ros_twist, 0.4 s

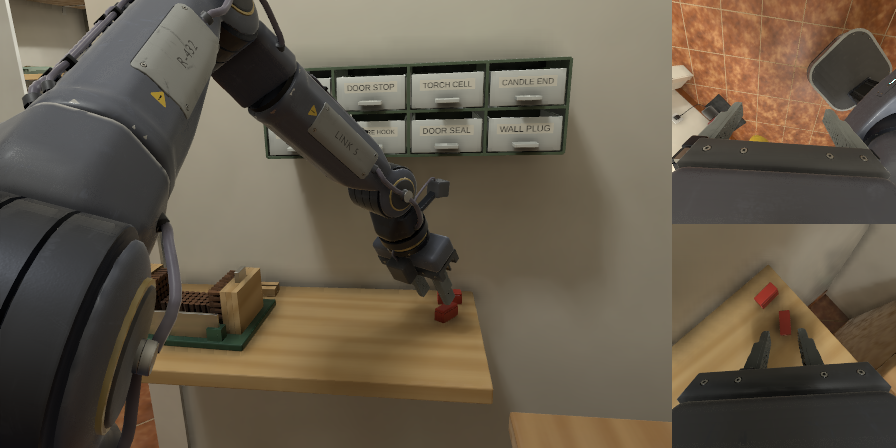R 609 -489 56, 38 -38 -84, -71 -70 0, 36. L 339 248 252, 9 1 -100, -77 -63 -8, 110. Camera -137 -355 395, 96 2 -29, 1 -100 -4

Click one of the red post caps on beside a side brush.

right_twist: {linear: {x: 0.000, y: -0.006, z: 0.000}, angular: {x: -0.01, y: 0.00, z: 0.01}}
right_gripper: {position: 0.036}
left_twist: {linear: {x: 0.000, y: 0.000, z: 0.000}, angular: {x: 0.00, y: 0.00, z: 0.00}}
left_gripper: {position: 0.110}
